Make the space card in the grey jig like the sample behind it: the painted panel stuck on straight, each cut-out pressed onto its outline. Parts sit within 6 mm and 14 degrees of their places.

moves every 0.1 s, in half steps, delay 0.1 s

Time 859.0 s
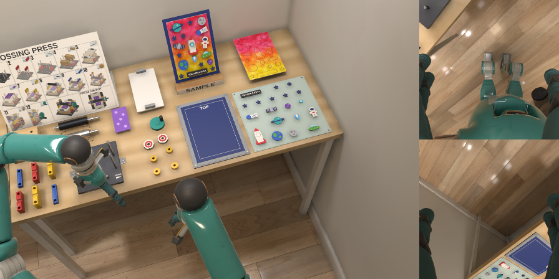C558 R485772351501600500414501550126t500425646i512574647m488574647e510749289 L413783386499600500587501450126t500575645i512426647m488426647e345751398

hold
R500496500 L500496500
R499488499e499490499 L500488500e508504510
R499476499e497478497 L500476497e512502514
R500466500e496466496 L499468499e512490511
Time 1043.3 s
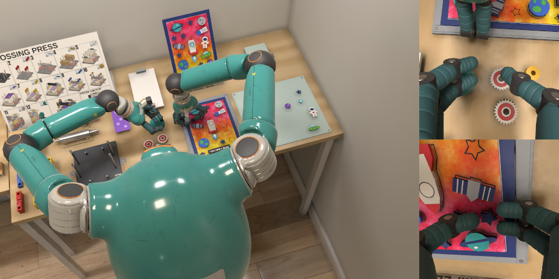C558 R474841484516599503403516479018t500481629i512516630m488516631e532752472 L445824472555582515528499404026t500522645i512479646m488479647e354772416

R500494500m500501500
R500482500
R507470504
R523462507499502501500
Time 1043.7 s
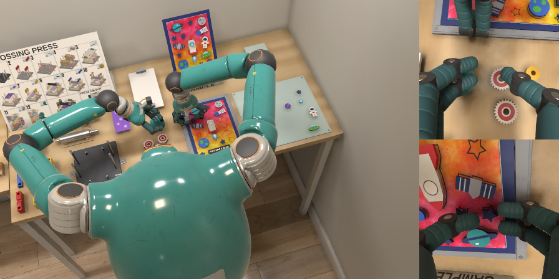C558 R474839484516599503403516479019t500481629i512517630m488517631e533751472 L445824472555582515528499404026t500522645i512479646m488479647e354772416

R546464515500504503500
R573474523500506503500e570470485
R594486531499506504500e582476478
R599494533499506504500e584484471
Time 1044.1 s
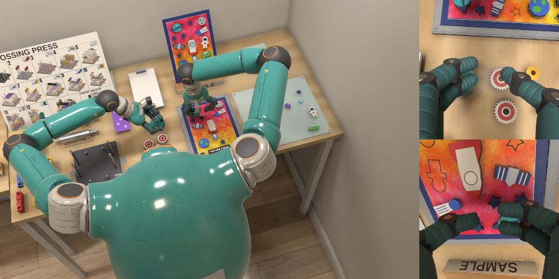C558 R486832488514599503403514483019t500481629i512517630m488517631e543745470 L445824472556582515528499404026t500522645i512479646m488479647e354772416

R598498532499506504500e578488468 L500498500501500501500
R601500532499506504500
R601502532500506503500
R598498535500506503500
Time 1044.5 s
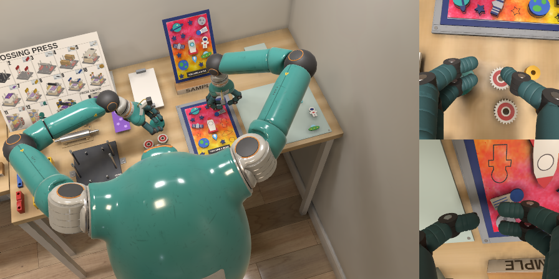C558 R507832495510599501401510487019t500481629i512517630m488517631e560743463 L445825472555582516528500404026t500522645i512479646m488479647e354772416

R598500532500506503500
R601500532500506503500
R601500532499506504500e541490467
R599500533499506504500e534492471
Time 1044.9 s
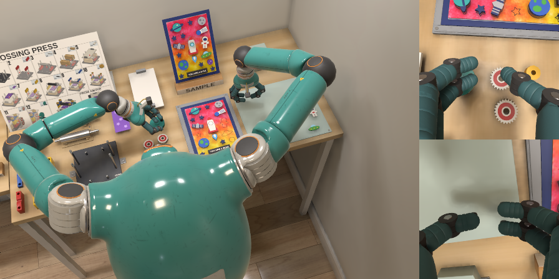C558 R528832502508600501401508491019t500481629i512517630m488517631e572742455 L445824472555582516528500404026t500522645i512479646m488479647e354772416

R599500533502506504500e530496473 L509504505
R599504531500506503500 L526510513
R599504533502508504500 L548514525
R598512532500506503500 L565524532
